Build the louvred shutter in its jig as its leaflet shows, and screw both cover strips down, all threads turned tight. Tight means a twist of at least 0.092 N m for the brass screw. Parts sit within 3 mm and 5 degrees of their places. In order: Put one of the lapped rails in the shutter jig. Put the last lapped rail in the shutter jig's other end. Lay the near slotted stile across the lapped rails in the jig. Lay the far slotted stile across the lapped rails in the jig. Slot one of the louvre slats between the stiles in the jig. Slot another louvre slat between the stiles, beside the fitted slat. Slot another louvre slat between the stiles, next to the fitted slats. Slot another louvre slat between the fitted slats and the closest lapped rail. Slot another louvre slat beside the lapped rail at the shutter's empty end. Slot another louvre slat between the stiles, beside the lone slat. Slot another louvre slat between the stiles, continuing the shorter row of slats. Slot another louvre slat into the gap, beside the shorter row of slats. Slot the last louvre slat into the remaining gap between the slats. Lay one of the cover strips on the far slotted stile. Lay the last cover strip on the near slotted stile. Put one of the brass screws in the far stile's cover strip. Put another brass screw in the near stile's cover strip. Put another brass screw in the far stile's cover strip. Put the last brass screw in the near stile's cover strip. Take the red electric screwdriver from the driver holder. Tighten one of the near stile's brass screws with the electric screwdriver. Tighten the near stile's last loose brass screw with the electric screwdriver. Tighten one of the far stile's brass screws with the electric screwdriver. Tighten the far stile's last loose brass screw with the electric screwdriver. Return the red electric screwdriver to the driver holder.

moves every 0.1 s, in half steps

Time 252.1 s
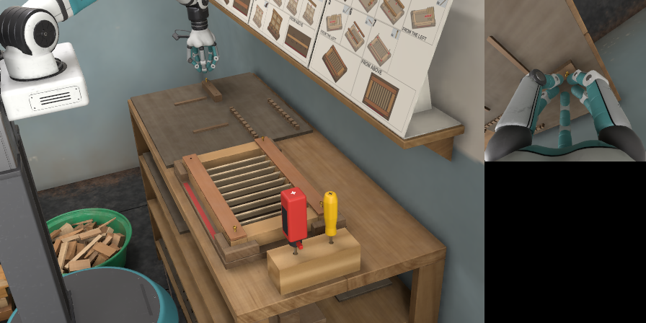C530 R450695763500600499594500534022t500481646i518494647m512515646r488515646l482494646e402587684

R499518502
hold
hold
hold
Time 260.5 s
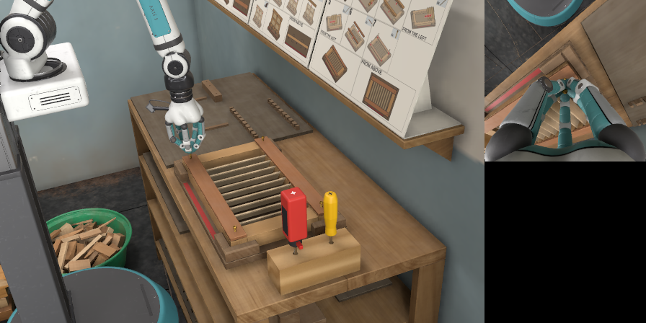C530 R447694610501600500594499534000t500493645i506498647m504506645r495507646l493498646e413535610

R500508498
R500508498501500498500
R498508499
R497508497i486504491l514507490
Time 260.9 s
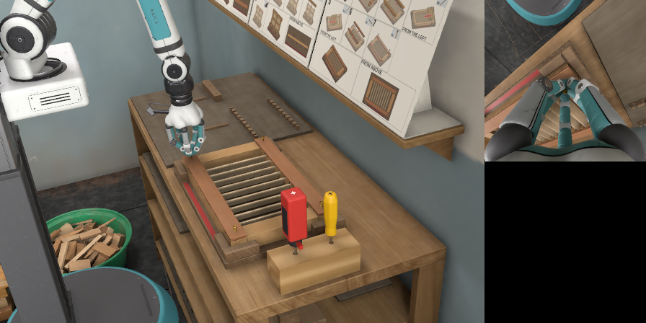C530 R447696610502600501594498534000t500493645i506498647m504506645r495507646l493498646e415536609

R500508498
R500508498
R498508500
hold
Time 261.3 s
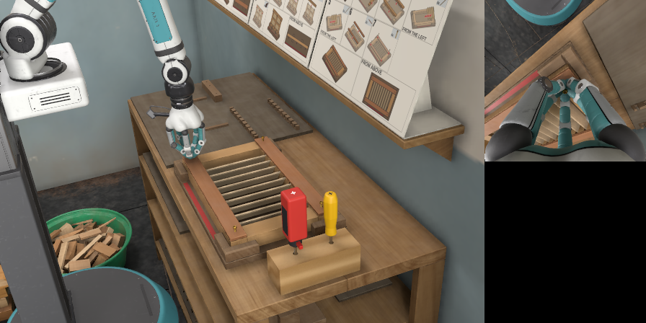C530 R448698610502600501594498534000t500493645i506498647m504506645r495507646l493498646e417538609

hold
Rm492490492r508490492
Rt500504498i493502496m496495496r504495496l507503496
Rt500499500i500500501m499500500r500499500l500500501
Ri501500500m500501500r500501500l499500500
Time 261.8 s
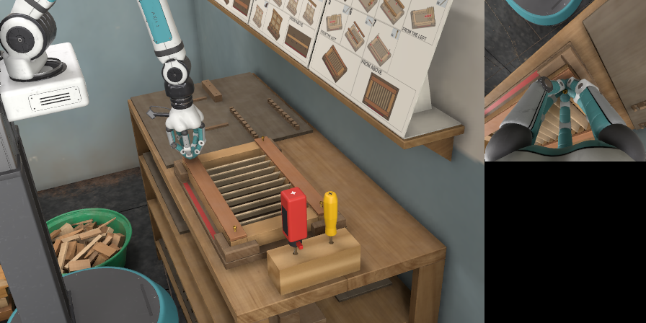C530 R447698610502600501594498534000t500492646i507498647m504507646r494507646l492498647e417538609

Rr500501500
Rt500500499i501500499m500501499r500501499l499500499
Rt500499499i501499499m501501499r499501499
Rt500493500i507498500m503504500r496504500l494498500
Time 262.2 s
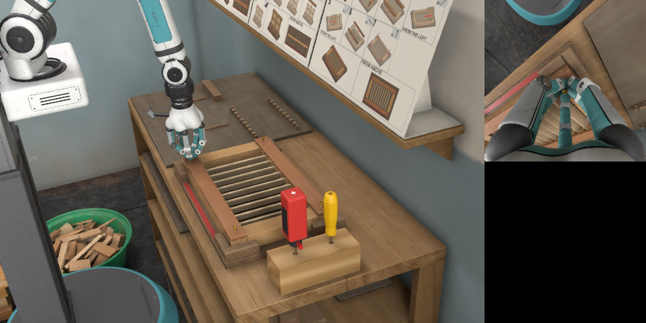C530 R447698610502600501594498534004t500491645i508498647m505508645r494509646l490497647e417538609

Rt500489501i512497500m505508501r493508501l490497500
Rt500491501i510498500m504506501r495506501l491498500
Rl495499500
hold
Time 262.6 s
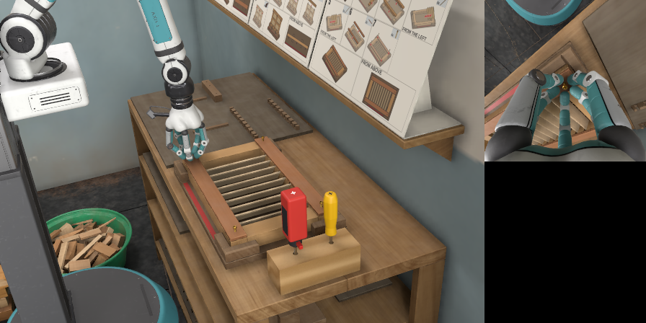C530 R447698610502600501594498534021t500481646i518495647m509515646r488515646l482495646e417538609

Rm501501500l500499500
R500488498i500499500
R500468498i499499500m502500500r501500500
R498454499t500500501
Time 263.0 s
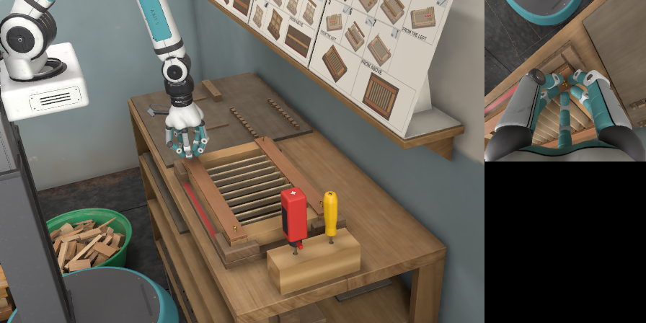C530 R448695610502600501594498534022t500481646i519494647m510515646r488515647l482494646e414536609

R498452499
R498466499
R500484498
R500496500
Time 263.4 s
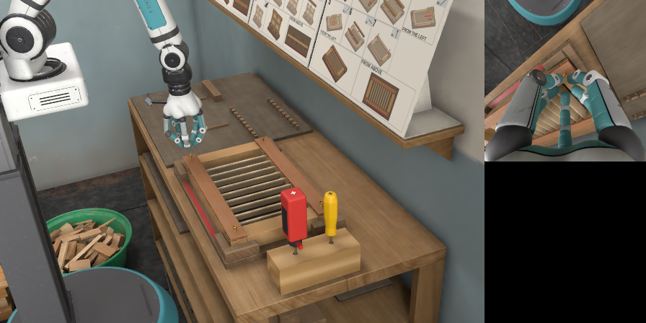C530 R447688610502600501594498534022t500481647i518494647m511515646r489515646l482494646e408531609

hold
hold
B500495500
B500483501
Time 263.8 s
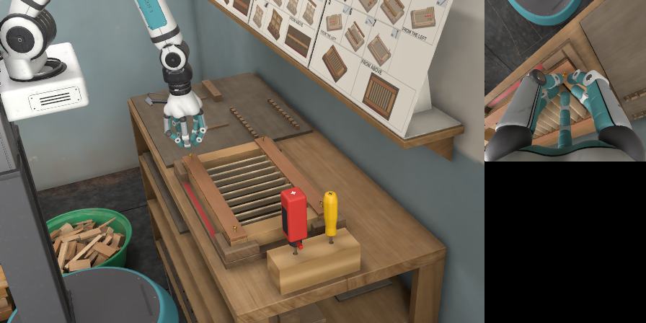C530 R448688610502600500594498534022t500481647i518494647m511515646r489515646l482494646e408531609

B501467502
B501454503
B501446503
B501446503
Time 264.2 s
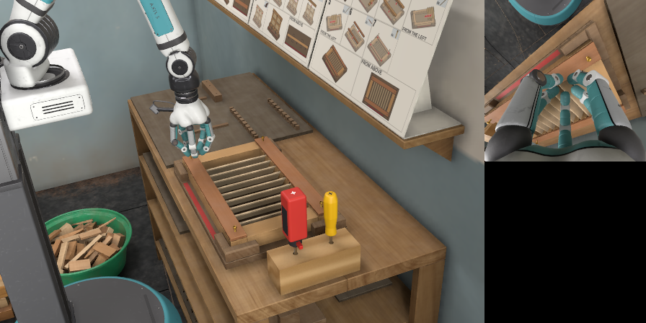C530 R454688593502600501594498535022t500481647i518494647m511515646r489515646l482494646e415531593

R496498501 B501454503
B500467502
B500483501
hold
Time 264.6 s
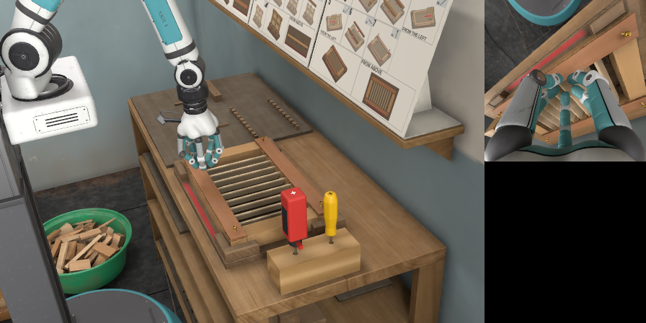C530 R460688580501600501593498536022t500481647i518494647m511515646r489515646l482494646e420531579

hold
hold
hold
hold
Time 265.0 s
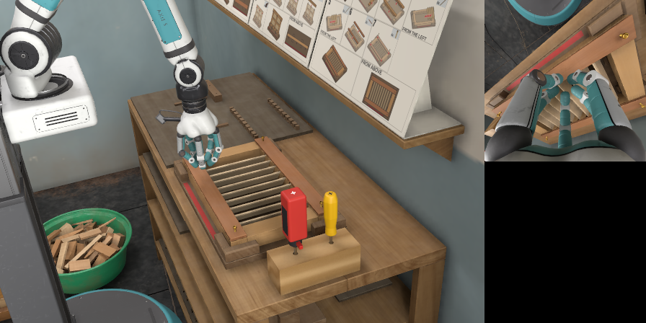C530 R459688581502600501593498536022t500481647i518494647m511515646r489515646l482494646e420531580

hold
hold
R505490486i501500500m500501500r499501500l499500500
R516480472t500496500i504499500m502504500r497504500l496499500
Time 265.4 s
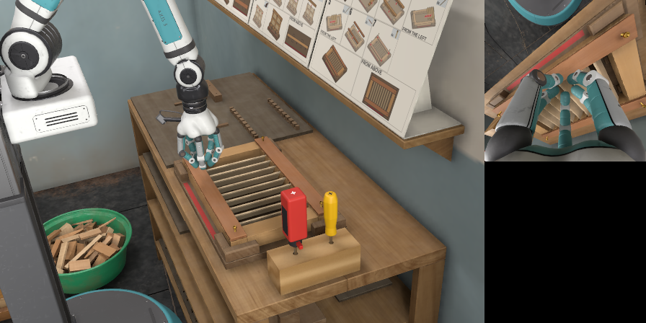C530 R460688580502600501593498536022t500481647i518494647m511515646r489515646l482494646e420531579

R531464448t500493500i507498500m504507500r495506500l493498500
R544452426t500490499i510497500m506509500r494509500l490497500
R553446412t500489499i511496500m507510500r493509500l489496500
R556444407t500488500i512496500m507510500r493510500l488496500
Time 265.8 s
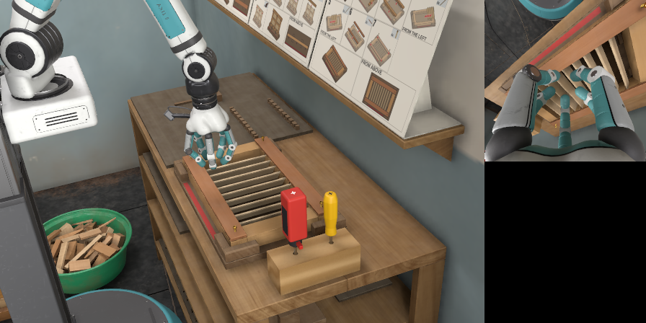C530 R469679566502600501593498536041t500471646i527491646m517523646r483523646l473491646e416529572

R560446406t500490500i510497500m506508500r494509500l490497500
R560448404499502502500i507498500
R560450404t500497500
R559452402r499501500
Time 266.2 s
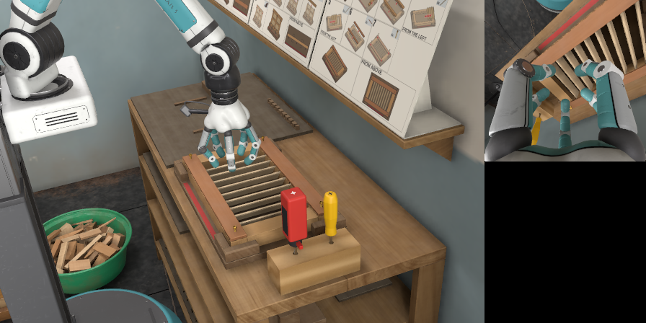C530 R482668546501600501594499535061t500461646i537488646m522531646r477531646l464489646e416530565

R561454402
R561456402
R561458402
R561460400
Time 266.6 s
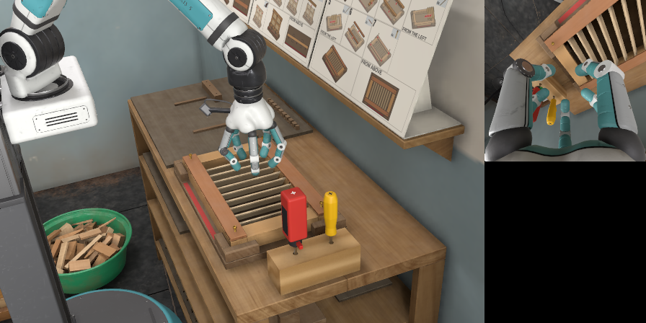C530 R495658525500600501594499535062t500461646i537488646m522531646r477532646l463488646e420535556

R563464399
R561468402
R558482406498500500500
R550494416
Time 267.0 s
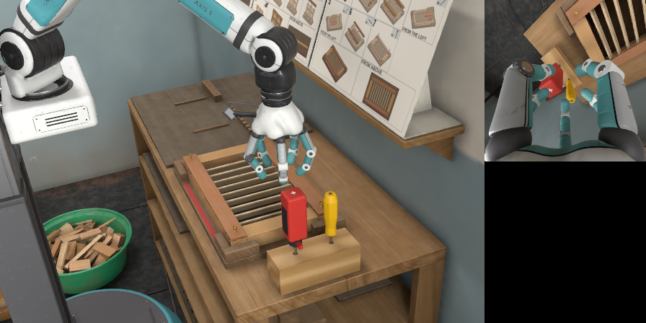C530 R509652503500600501594500535062t500461646i537488646m522531646r477532646l463488646e428546547

R533510447
R513520476
hold
R499502502
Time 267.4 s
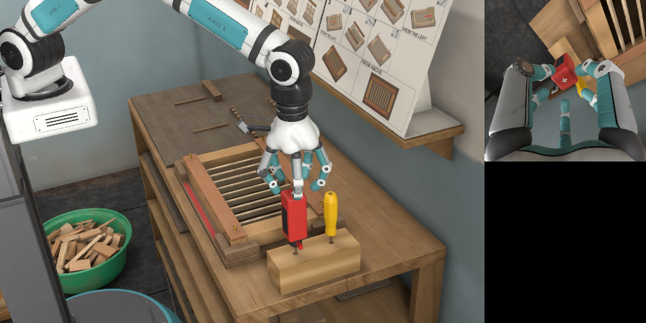C530 R513656496499600501594500535062t500461646i537488646m522531646r477531646l463488646e432553542

hold
hold
hold
R496498501
R496504501
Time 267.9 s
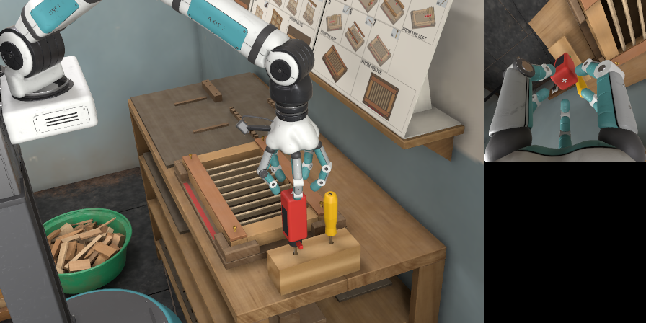C530 R513656496500600500594500535062t500461646i537488646m522531646r477531646l463488646e432553543

R496516501
R498538500
R496562501
R496576501502502500500
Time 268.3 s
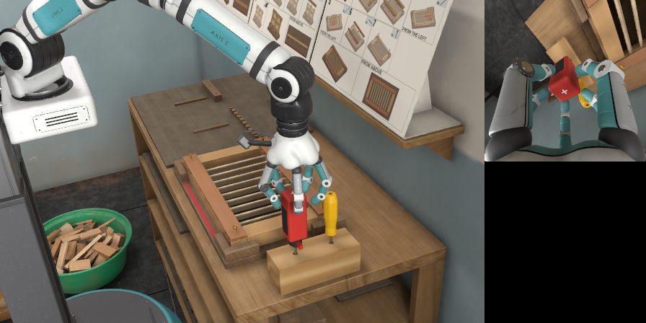C530 R513666496500600500594500535062t500461646i537488646m522531646r477531646l463488646e434556541

R497582503
R498572500
R496554501
R496534501
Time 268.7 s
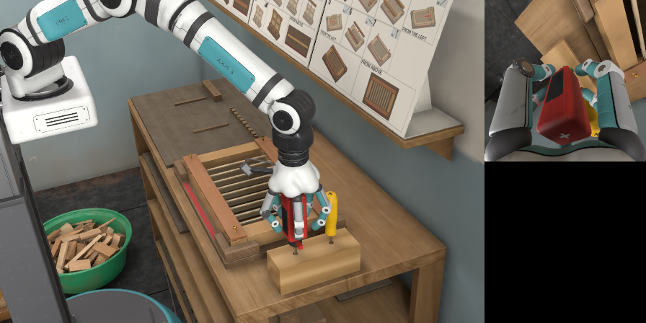C530 R513680496500600501594500534062t500461646i537488646m522531646r477531646l463488646e437564539

R497522503
R499510502
hold
R498498500
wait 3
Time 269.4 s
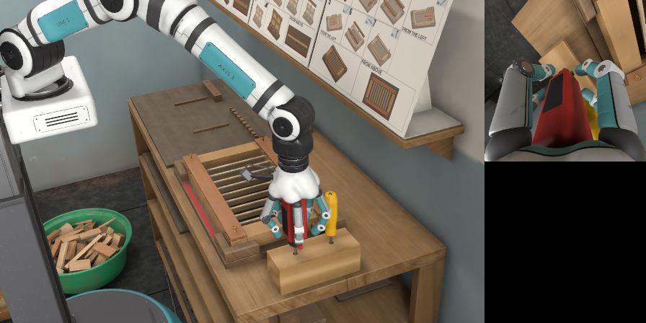C530 R513683496500600501594500534062t500461646i537488646m522531646r477531646l463488646e438566539

hold
R497496503
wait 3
Rt500503500i497501500m499498500r502498500l502500500
Rt500504500i495501500m498497500r503496500l504501500
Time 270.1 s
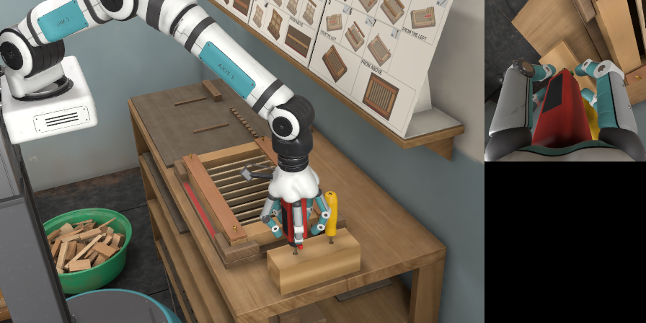C530 R513683496500600501594500534060t500462646i536488646m522530646r478531646l464488646e438566539

Rt500504500
Rt500504500i495501500m498497500r503496500l504501500
Rt500504500i496502500m498497500r503496500l504501500
Rt500504500i496502500l504501500
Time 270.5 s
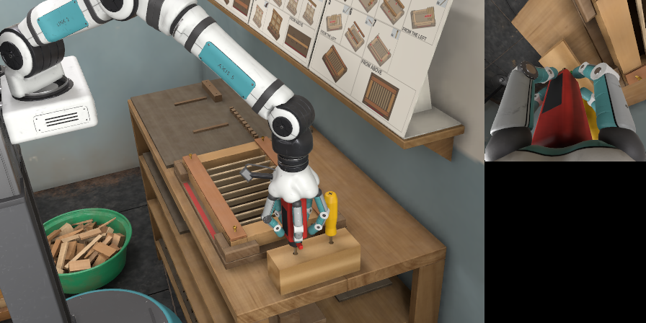C530 R513683496500600501594500534050t500467646i531490647m520527646r481526646l469490646e438566539

Rt500504500i495502500m498497500r503496500l504501500
Rt500504500i495501500r503496500l504501500
Rt500499500i495501500m498497500r499500500l504501500
Rt500499500i500499500m498497501r499500500l504501501
Rt500502499i498501499m500499500r502497499l501500500
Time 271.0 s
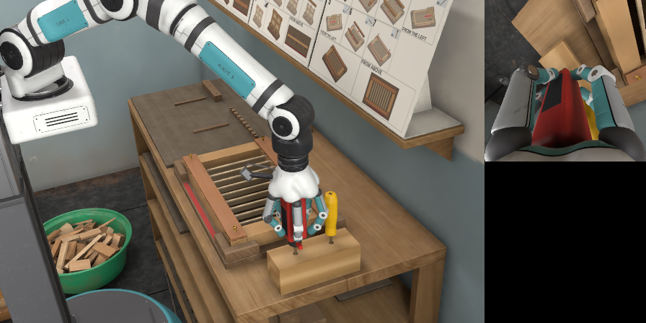C530 R513682496500600501594500534046t500468647i528491647m518525647r482525647l472491647e438566539

Rt500514495i483506492m491487493r512484492l516505492
Rt500525488i468510481m482475482r520473481l530510481
Rt500531482i460513471m477468473r524466472l538513472
R496492501i461512471l537512473
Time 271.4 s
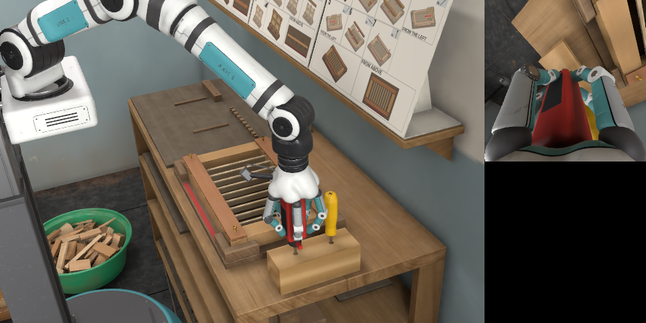C530 R513683496500600501594500534039t500471646i525493646m515523645r486523646l474492645e438566539

R498480500i462511472m480470476r521468474l536511474
R498460500
R498440500
R499420502
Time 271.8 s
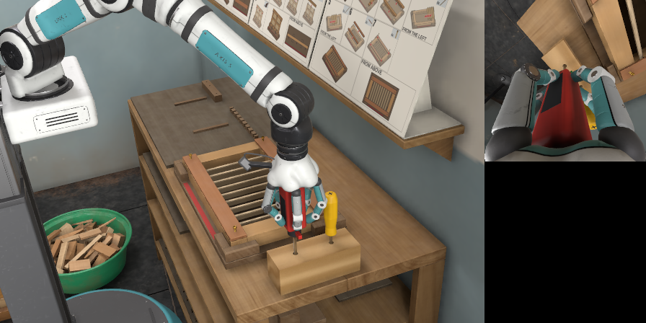C530 R513674496500600501594500534039t500471646i525493646m515523645r486523645l474492645e436562540

R497410503i462510472m482470477r520467474l536510474
R493398506
R486384509500502500500
R480372513
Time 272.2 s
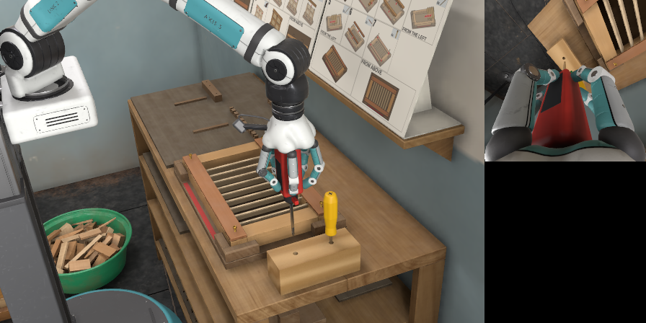C530 R511652497500600501594499533039t500471646i525493646m515523645r485522645l474492645e431551543

R477370518500504500500
R474372520
R471372523500504500500
R463374527500504502500m483469477r519467474
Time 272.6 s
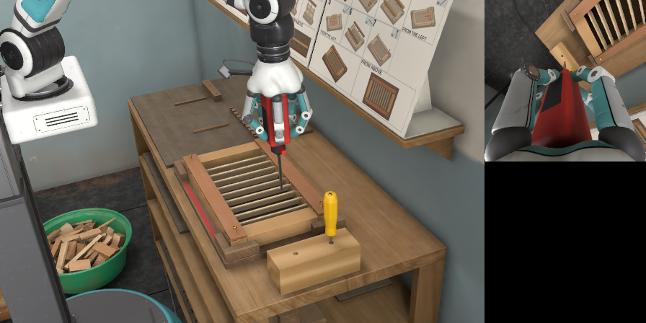C530 R506626502501600501595499531039t500471646i525493646m515523645r485522645l474492645e421538549

R454380533500506502500
R443412544500508500500
R427462556500512500500
R425522558500512502500
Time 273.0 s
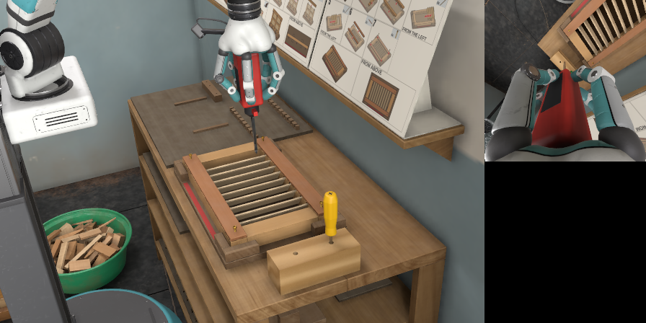C530 R493612512501600500597499524039t500471646i525493646m515522645r485522645l474492645e407526558

R437572547500508502500
R453606536500506500500
R465618527500506500500i461510471m484469478r518467474
R471618523
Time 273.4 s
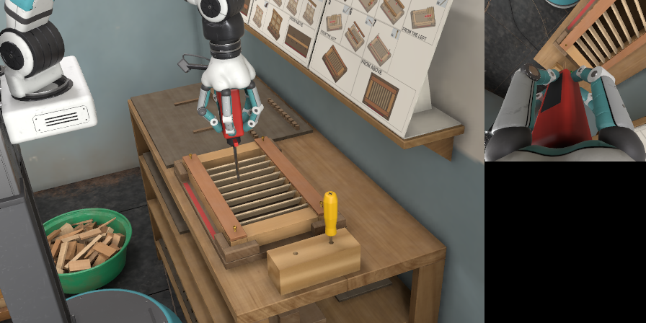C530 R484635519500600500598500520039t500471646i525493646m515522645r485522645l474492645e404524560

R474618520500504500500
R479610515
R484594510
R489566507t500530482r517467475
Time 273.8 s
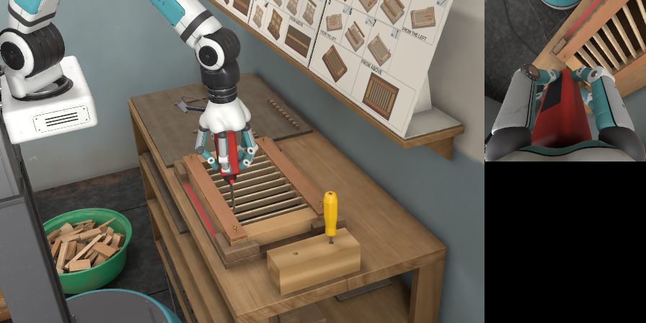C530 R480658522500600500598500518039t500471646i525492646m515522645r485522645l474492645e411528557

R495538503
R496516501
Rm485470479
hold
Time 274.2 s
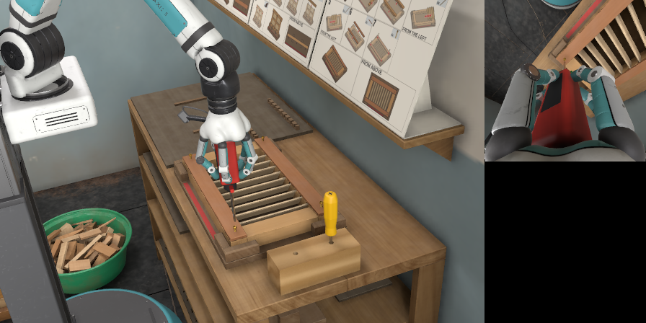C530 R480662522501600500598499518039t500471646i525492646m515522645r485522645l474492645e413530556

R498496500
hold
R498500500
R500504500500500502500
R500508500501502504500t500530481i460510470r516466475
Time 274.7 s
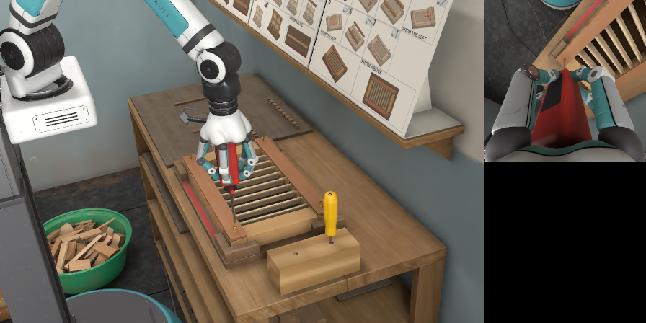C530 R480663522499600500598501518039t500471646i525492646m515522645r485522645l474492645e414531556

R500508500
R500506500500500502500m486470480
hold
hold
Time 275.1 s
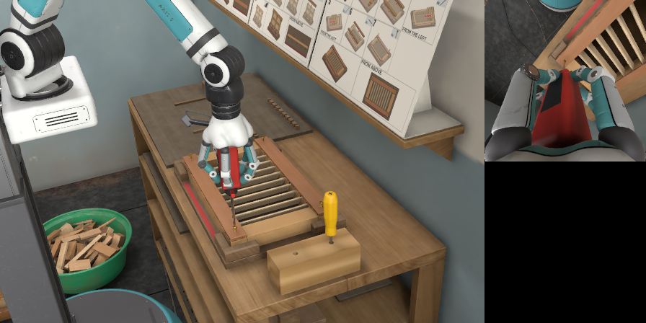C530 R481665522498600501598502518039t500471646i525492646m515522645r485522645l474492645e416532555

hold
R496500501
R498506500
R498510500
R498510500i460509470m487470481r515466476l537510475
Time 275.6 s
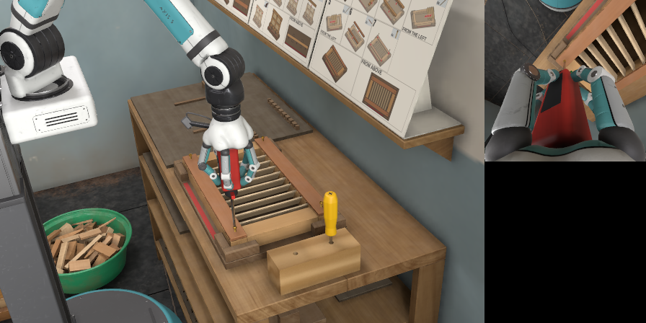C530 R481666522498600501598502518039t500471646i525492646m515522645r485522645l474492645e416533555

R496512501
R496514501
R496516501
hold
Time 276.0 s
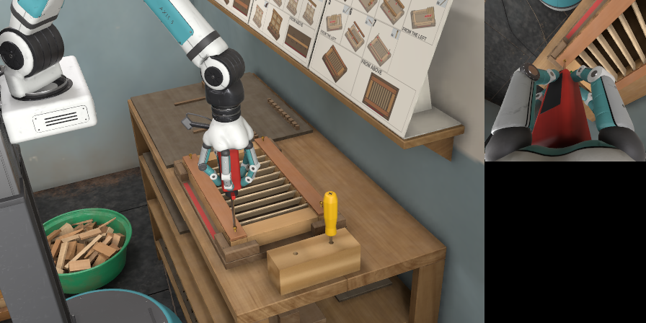C530 R481666522498600500598501518039t500471645i525492646m515522645r485522645l474492645e417533554

R494516501
R494518501t500529484i463512473m480471476r522468474l536512474
hold
R497516503500502502500
